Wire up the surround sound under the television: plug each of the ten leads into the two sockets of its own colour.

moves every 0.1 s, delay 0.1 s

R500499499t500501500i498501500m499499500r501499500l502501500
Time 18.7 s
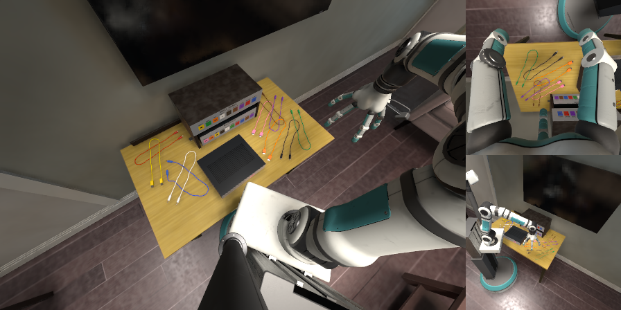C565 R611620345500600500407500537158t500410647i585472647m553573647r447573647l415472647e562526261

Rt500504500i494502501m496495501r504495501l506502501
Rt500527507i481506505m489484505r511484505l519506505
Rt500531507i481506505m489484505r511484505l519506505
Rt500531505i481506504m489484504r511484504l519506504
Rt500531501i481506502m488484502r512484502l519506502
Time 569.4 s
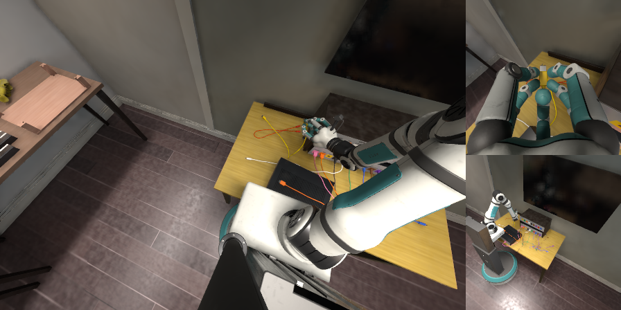C565 R589654357465538586545587480023t500476647i523493647m509509644r512483593l489493645e585536276

R516512461496501500500
R517513462497501499500
R518514462497501499500
R520515464496502498500
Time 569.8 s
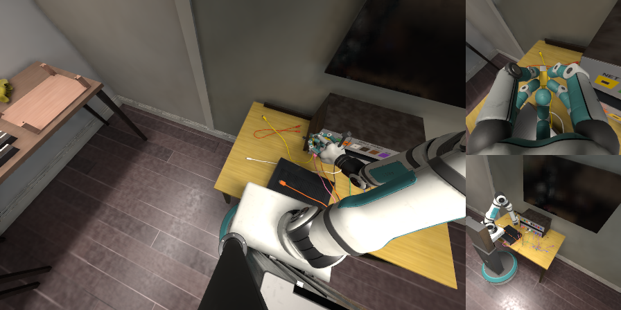C565 R597660340466542584546585475023t500476647i523493647m509509644r512483593l489493645e593537269

R522516467496503497500
R525519473495506496500
R529522480494510495500
R531524489494514493500
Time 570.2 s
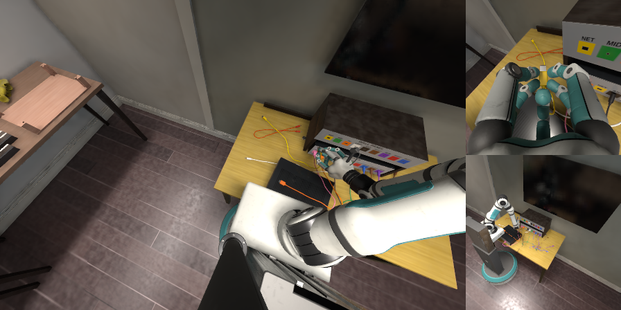C565 R607669327475549583547581466023t500476647i523493647m509509644r512483593l489493645e600540265

R532526497493516491500
R532526504491516491500
R531525508491516491500
R529527508491516492500
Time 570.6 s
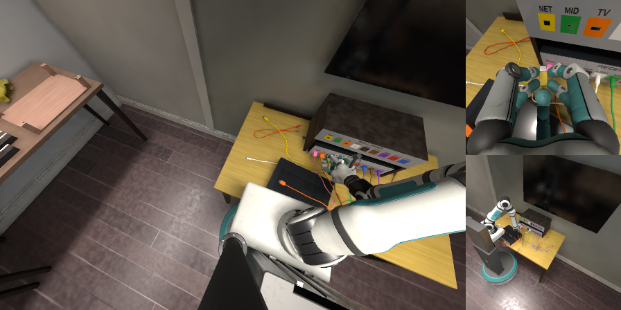C565 R622680327500560580547571447023t500476647i523493647m509509644r512483593l489493645e604544269

R526530508492515493500
R519535506493513495500
R513538504494511498500
R508532507496508499500
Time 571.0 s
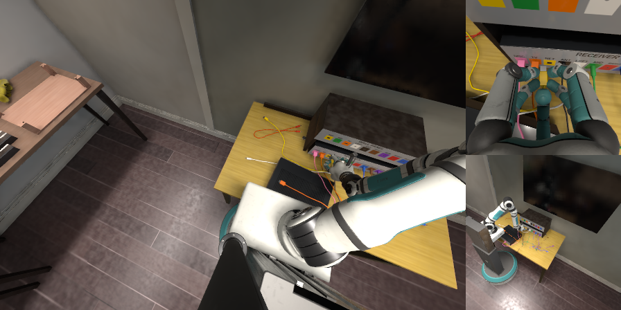C565 R633695329520567571540561431023t500476647i523493647m509509644r512483593l489493645e610554279

R505524510498504499500
R502512507499502500500
R500503501
hold
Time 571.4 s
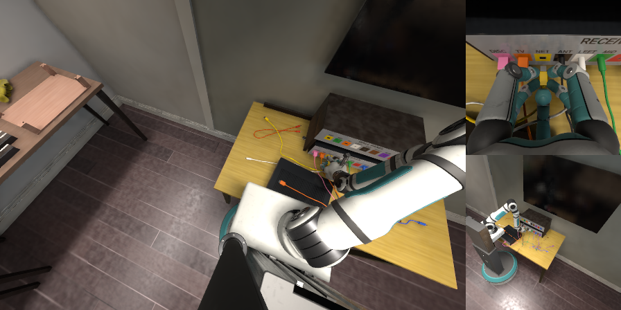C565 R635704332524570568536558427023t500476647i523493647m509509644r512483593l489493645e612559284

hold
R500499500
hold
hold
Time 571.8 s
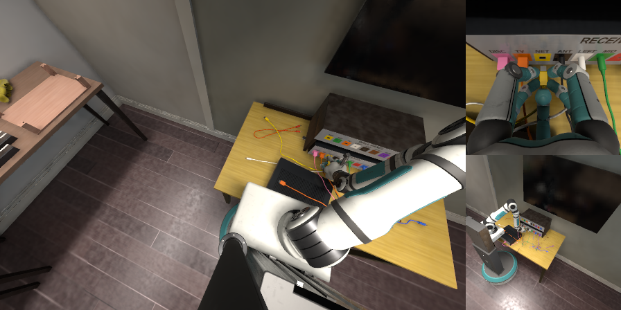C565 R635704332525570567536558427023t500476647i523493647m509509644r512483593l489493645e612559284

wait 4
R499499500
hold
hold
hold
R501500505499500500500
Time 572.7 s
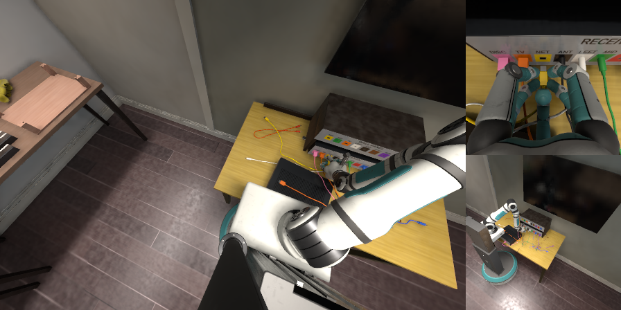C565 R635704332525570567536558427023t500476647i523493647m509509644r512483593l489493645e612559284

R502501511498500500500
R502501510498500499500
R502500505
R502499504
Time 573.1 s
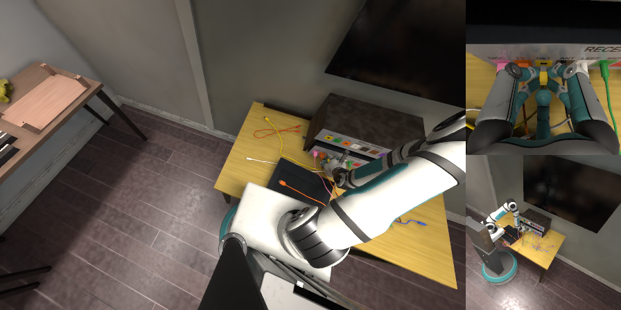C565 R636705336525571566536556426023t500476647i523493647m509509644r512483593l489493645e610559287

R501499504
R500499502
hold
hold
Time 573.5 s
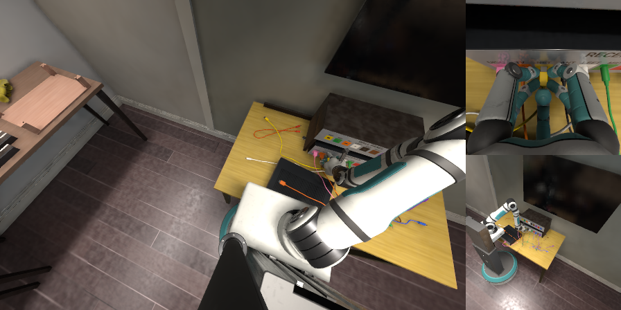C565 R636704337525571566536556425023t500476647i523493647m509510644r512483593l489493645e610559288

hold
R500499500
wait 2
R501499503
R502499506
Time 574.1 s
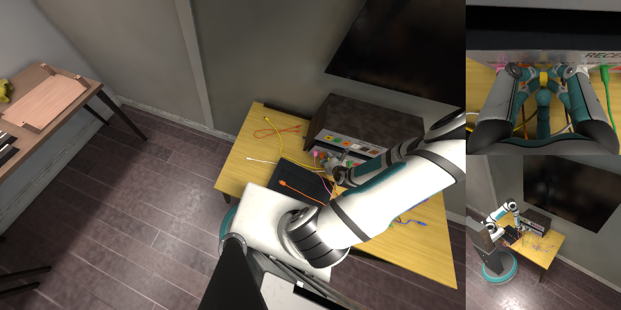C565 R636704338525571566536556426023t500476647i523493647m509510644r512483593l489493645e609559288

R503499508
R504499508
R503499507
hold
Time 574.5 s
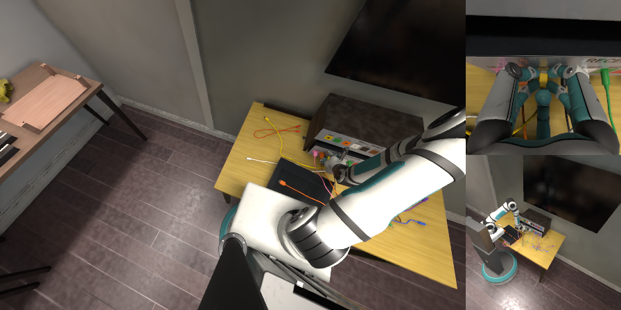C565 R637704340525571565536556425023t500476647i523493646m507511644r512483593l488495645e609559289

R502500503
R501500501t500500499i500499500
R501500500
Rt500499500
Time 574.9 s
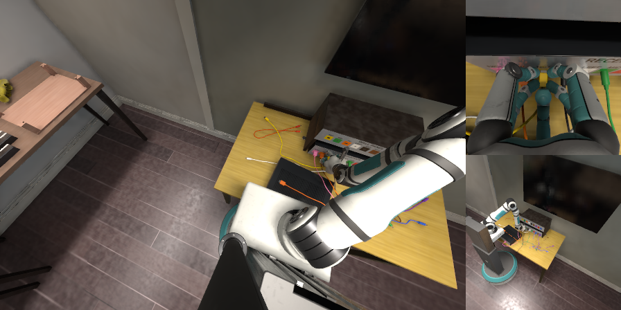C565 R637704339525571566536556425022t500476646i523492647m507510644r512483593l488494645e609559289

Rt500499501
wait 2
Rt500502500i498501500m505506500l492498500
hold
Rt500502500m505506500
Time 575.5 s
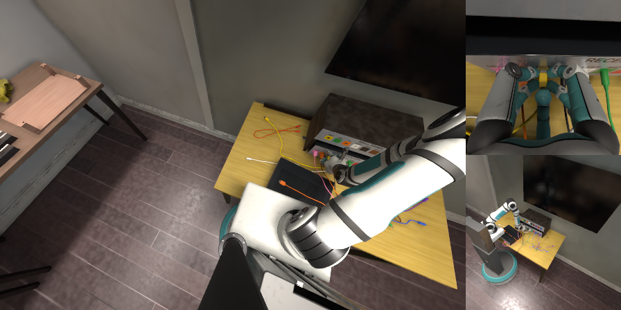C565 R637704339525571566536556426024t500477647i522493647m510513643r512483593l485494644e609559288

Rt500502500m505507499l493497499
Rt500502499m502503499l492495500
Rt500502499l493494501
Rt500499500m499500501l494493504
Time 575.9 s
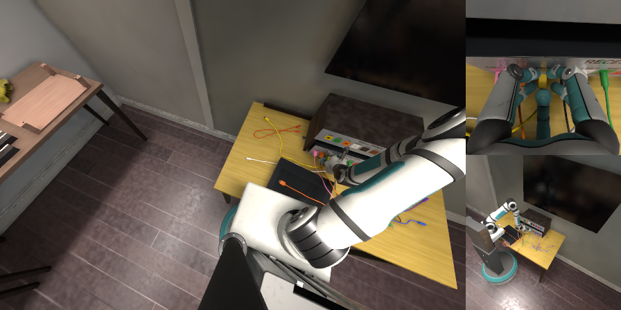C565 R637704339525571566536556426026t500479646i521493646m513517642r512483593l480492642e609559288

Rm499500502l500494503
Rm498500502l506496501
Rm498500502l509497500
Rl509497500
Rm499499499l506499501
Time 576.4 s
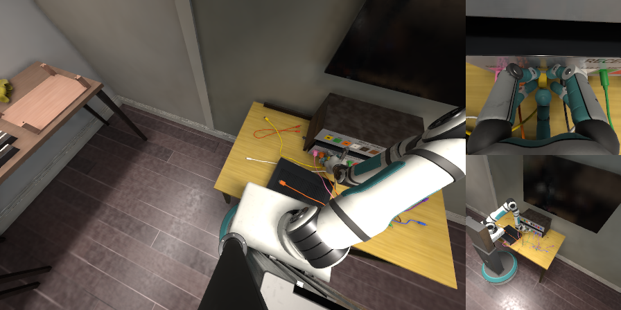C565 R637704339525571566536556426027t500478646i521493646m512517645r512483593l487490644e609559288

R499500499m500499497l499502502
R497502494501500500500m503501498l491506502
R495504488502500500500m502500498l488509500
R496502490502500500500m501501501l489506500
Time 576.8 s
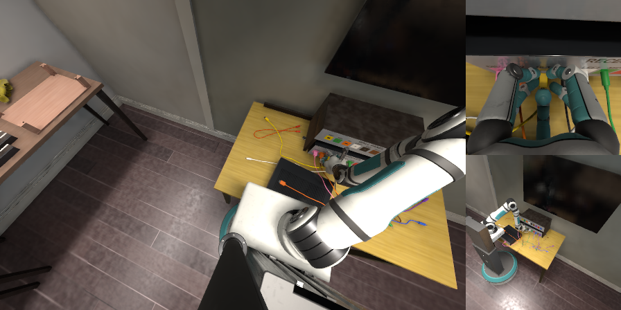C565 R636705338525570566536557426026t500478646i521493646m513516642r512483593l485493646e611560288

Rm498500503l496501501
Rm497498502l501498502
Rm497498502
R499500499m498500502
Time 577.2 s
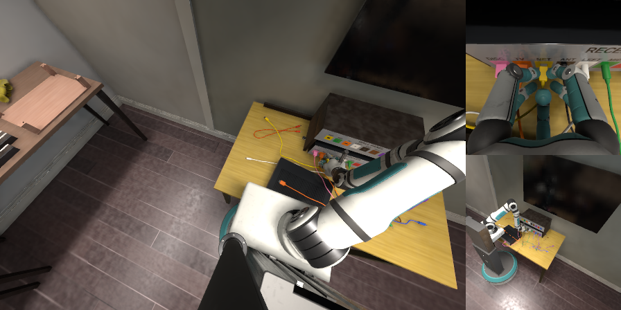C565 R636705336525570567536558427026t500478646i521493646m512514644r512483593l481495646e611561287

hold
Rl501499500
hold
Rm493491497l510503497
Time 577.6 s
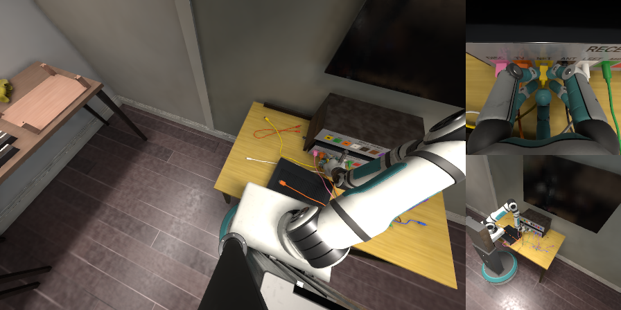C565 R636706336525570567536558427025t500478646i521493646m511515646r512483593l482495646e611561288

Rm492489494l513504494
Rm492489494l514504493
Rm492489492l513504492
Rm491489491l514505491
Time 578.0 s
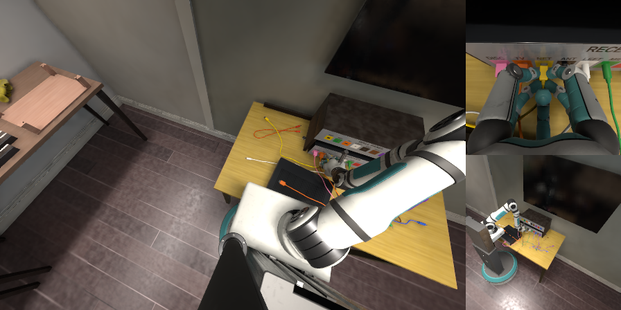C565 R636706336525570567536558427019t500478646i521493646m506507643r512483593l491497643e611561288

Ri501500500l514505490
hold
Ri500501500m490490491
Rl513506490
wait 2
R501499501
R502499502
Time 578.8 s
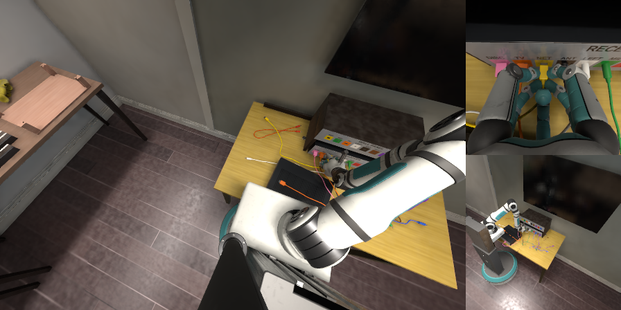C565 R636706336525570567536558427019t500478646i522493647m507507643r512483593l491496643e611561288

R502498505
R503497507
R504497509i500499500
R505497511m493487491l515503490
